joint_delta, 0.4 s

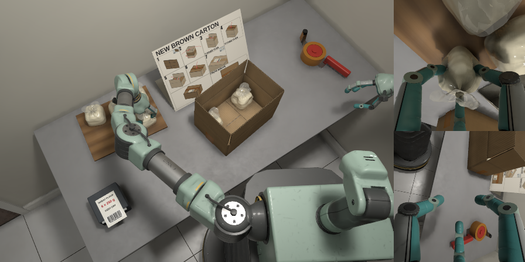R joints 93 65 -104 86 -69 73 146, 518 -321 210, 11 63 -77, 92 22 32, 66, tips 0 -41 147, 36 21 147, -35 20 146. L joints 82 52 -110 50 -92 82 -10, 540 502 65, -2 -13 -99, 94 34 -7, 54, tips 0 40 146, 33 -19 146, -24 -13 146. Torso joints 419. Base. Camera -61 309 1252, 40 -2 -92, -4 -100 0

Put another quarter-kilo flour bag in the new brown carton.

R500500500500500500500501t500500500i500500500m500500500 L507501498499498507497484t500491498i489506497m511505496 B500500500
